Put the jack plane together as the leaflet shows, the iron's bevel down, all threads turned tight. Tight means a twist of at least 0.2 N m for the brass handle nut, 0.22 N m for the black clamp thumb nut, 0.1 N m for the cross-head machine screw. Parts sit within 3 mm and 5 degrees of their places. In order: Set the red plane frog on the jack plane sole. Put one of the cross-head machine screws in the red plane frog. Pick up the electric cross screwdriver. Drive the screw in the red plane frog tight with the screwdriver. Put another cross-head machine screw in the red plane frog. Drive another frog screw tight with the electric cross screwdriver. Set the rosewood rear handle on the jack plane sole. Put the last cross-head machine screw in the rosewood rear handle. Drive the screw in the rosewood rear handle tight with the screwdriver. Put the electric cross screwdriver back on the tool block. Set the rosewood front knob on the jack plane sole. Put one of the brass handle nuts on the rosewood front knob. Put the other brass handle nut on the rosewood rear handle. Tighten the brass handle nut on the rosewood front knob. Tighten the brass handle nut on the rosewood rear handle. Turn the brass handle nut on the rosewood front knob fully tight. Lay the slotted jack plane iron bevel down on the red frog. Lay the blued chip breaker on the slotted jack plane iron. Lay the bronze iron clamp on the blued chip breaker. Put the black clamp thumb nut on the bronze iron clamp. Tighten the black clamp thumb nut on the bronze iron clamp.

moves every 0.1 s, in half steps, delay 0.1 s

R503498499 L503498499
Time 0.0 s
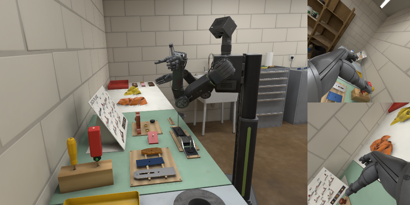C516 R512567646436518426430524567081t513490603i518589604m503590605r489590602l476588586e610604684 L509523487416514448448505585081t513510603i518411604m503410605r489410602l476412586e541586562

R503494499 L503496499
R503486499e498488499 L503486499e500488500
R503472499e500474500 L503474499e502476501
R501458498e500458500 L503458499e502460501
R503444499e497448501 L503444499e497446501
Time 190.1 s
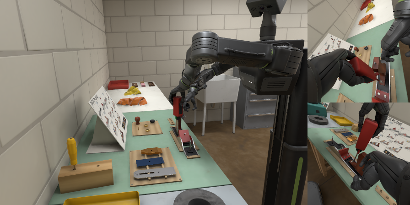C516 R552600540516594469411500454018t514518590i514561592m506537562r492534555l482533550e617545617 L531581521502600504573501432035t504485603i519439605m506436606r490437603l476442592e545507434

Lt511457481m498515495r501508498
hold
hold
hold
L502498497
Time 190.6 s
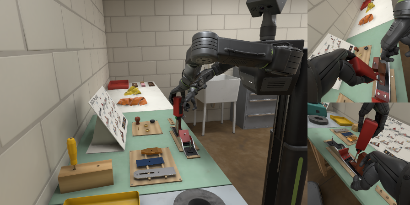C516 R552600540516594470411500454018t514518590i514561592m506537562r492534555l482533550e617545617 L532581521502600504573501432035t505485604i518439605m504437606r490438603l476442592e545507434

hold
L504498498r500506499
L506498499
hold
L507498497
L504500498
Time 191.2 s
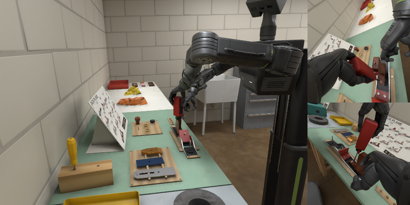C516 R552600540516594470411500454018t514518590i514561592m506537562r492534555l482533550e617545617 L532581521502600504573501432035t505485604i518439605m504437606r489438603l476442592e545507434

hold
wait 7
L499500497
L496498499
L494494501
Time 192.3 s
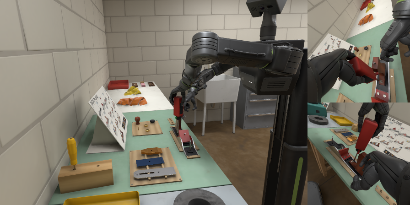C516 R552600540516594470411500454018t514518590i514561592m506537562r492534555l482533550e617545617 L532581521502600504573501432035t505485604i518439605m504437606r489438603l476442592e545507434

L497490505
L499488504
L502486504
hold
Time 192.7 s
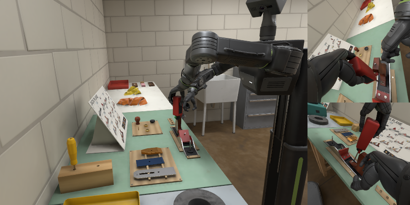C516 R552600540516594469411500454018t514518590i514561592m506537562r492534555l482533550e617545617 L531580522502600504573501432035t505485603i518439605m504437606r489438603l476442592e545507435

hold
hold
hold
hold
hold
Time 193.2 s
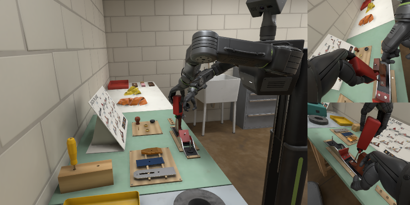C516 R552600540516594470411500454018t514518590i514561592m506537562r492534555l482533550e617545617 L531580523502600504573501432035t505485604i518439605m504437606r489438603l476442592e545506435

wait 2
L503496499
L504496501
L506496502
L509496501
L509498501
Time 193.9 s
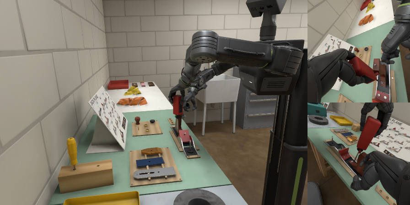C516 R552600540516594470411500454018t514518590i514561592m506537562r492534555l482533550e617545617 L531580523502600504573501432035t505485603i518439605m504437606r489438603l476442592e545506435

L510498500
hold
L507496497
L505496496
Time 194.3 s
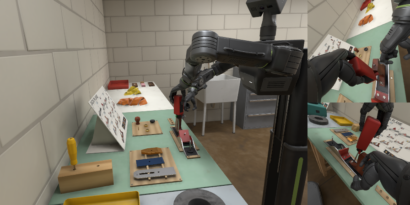C516 R552600540516594470411500454018t514518590i514561592m506537562r492534555l482533550e617545617 L532580523502600504573501432035t505485604i518439605m504437606r489438603l476442592e545506435

L506494495t508457481r501507499
hold
L506494495
hold
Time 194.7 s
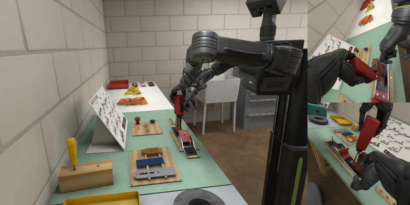C516 R552600540516594469411500454018t514518590i514561592m506537562r492534555l482533550e617545617 L533579523502600504573501432035t504485603i518439605m504437606r489438603l476442592e545506435

L505494496
L505494496
L505494496
L506494495
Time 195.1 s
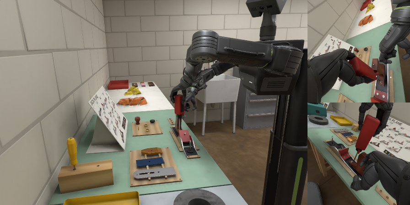C516 R552600540516594469411500454018t514518590i514561592m506537562r492534555l482533550e617545617 L533579523502600504573501432035t504485603i518439605m504437606r489438603l476442592e545506435

hold
hold
hold
hold
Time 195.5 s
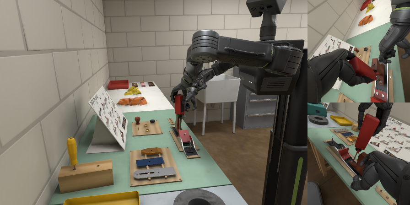C516 R552600540516594469411500454018t514518590i514561592m506537562r492534555l482533550e617545617 L534579522502600504573501432035t504485603i518439605m504437606r489438603l476442592e545506434

hold
hold
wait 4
L504496498
L506498499
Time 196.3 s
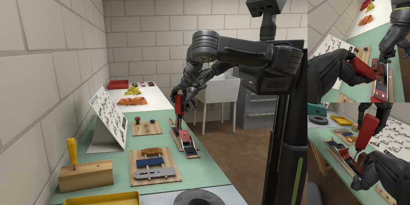C516 R552600540516594469411500454018t514518590i514561592m506537562r492534555l482533550e617545617 L534579522502600504573501432035t504485603i518439605m504437606r489438603l476442592e545506434

hold
L506500499
hold
L506500499t510457481m500515495r501508498
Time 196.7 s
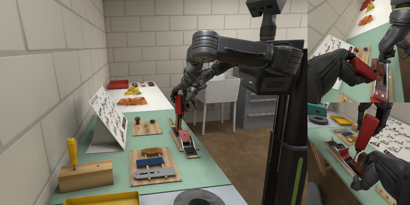C516 R552600540516594469411500454018t514518590i514561592m506537562r492534555l482533550e617545617 L534579522502600504573501432035t504485603i518439605m504437606r489438603l476442592e545506435

hold
L505500496
Le501496503
hold
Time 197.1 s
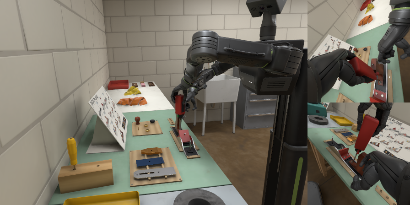C516 R552600540516594469411500454018t514518590i514561592m506537562r492534555l482533550e617545617 L535579523502600504573501432035t505485603i518439605m505437606r489438603l476442592e545506435

L504498498
hold
hold
hold
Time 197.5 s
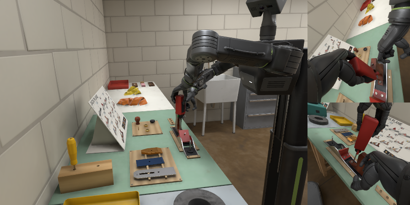C516 R552600540516594470411500454018t514518590i514561592m506537562r492534555l482533550e617545617 L535579523502600504573501432035t505485603i518439605m505437606r489438603l476442592e545506435

hold
hold
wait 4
R502502497503498502500t501506500i501494500
R502504494505494506500t500511500i501489500
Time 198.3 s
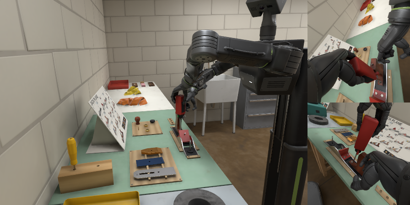C516 R552600540516594470411500454017t514519591i514560592m506537562r492534555l482533550e617545617 L535579523502600504573501432035t505485603i518439605m505437606r489438603l476442592e545506435

R502510489514486512500t500502499i500498499
R505516486520478516500t500502499i500498499m500500498r500500498l501500498
R505520482527474521500t500498500i500496500m499500500r500499501l501500500
R506524480527470524500t500503501i500496501
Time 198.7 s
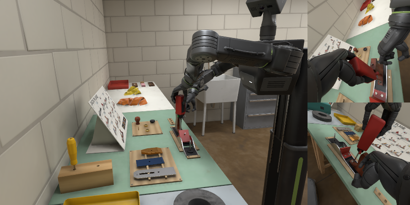C516 R552602539511597480416498446009t514524590i515554591m505537561r492534554l482533549e616547616 L535579523502600504573501432035t505485603i518439605m505437606r489438603l476442592e545506435

R505524479529470525500i500495500l500500501
R506524480529470525500t500504500m500500501
R506524480531470526500 L502496497
R506526480531468526500t500503500i500499500
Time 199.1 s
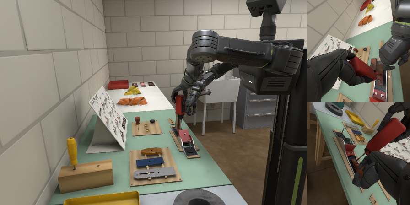C516 R552607536499600496426497432003t514528591i515550592m505536562r492533556l482533550e613552614 L535579522502600504573501432035t505485603i518439605m505437606r489438603l476442592e545506435

R505526479528468526500t500498499i500499499
R502524480527468528500t501501498i501496498m500500499r500501498l500500499 L502498497
R499522477523470530500t500499500i500499500m500500501r500501500l500500501
R497520476522470532500t500503499i500498499m500500499r500500499l500500499
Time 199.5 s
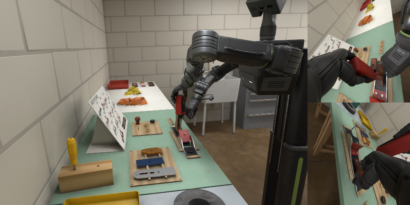C516 R552611534484598510440498420001t515528589i516547591m505536562r492534555l482533550e612556611 L535579522502600504573501432035t505485603i518439605m505437606r489438603l476442592e545506435

R495520475518470534500i500498500m500500498r500500498l500500498
R495520475518468534500t500500501i500501500m500501500r499500500l501500500
R494520474517468536500t500500501i500502501m500500501r500500501l500500501
R493518475517468536500t500500501
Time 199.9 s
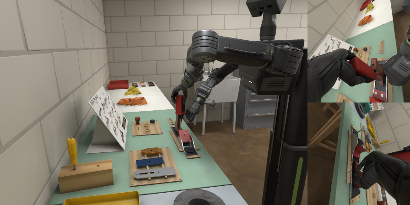C516 R550614530464592515455496411001t514529590i516548591m505537561r492534555l482533549e611560609 L535580522502600504573501432035t505485603i518439605m505437606r489438603l476442592e545506435

R493520475517468536500m500500501r500500501
R493520475515470535500
R490520476513470533500
R489522478513472531500 L502496497
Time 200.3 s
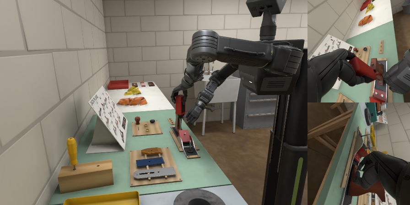C516 R548617527444582514471497404001t514530590i516549592m505537562r492534556l482533550e612563607 L535580522502600504573501432035t505485603i518439605m505437606r489438603l476442592e545506435

R486522478511476527500
R484524481510478524500
R480526484505482521500e487514486
R479526485505484518500
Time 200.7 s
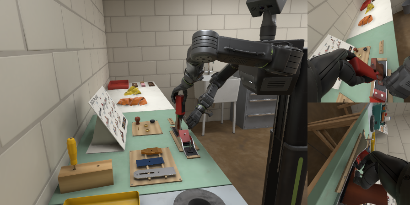C516 R544621524432572511484499401001t515530590i516549592m505537562r492534556l482533550e611566604 L535579522502600504573501432035t505485603i518439605m505437606r489438603l476442592e545506435

R477524487503488514500
R480522486502490511500
R482520490500492507500
R486516493
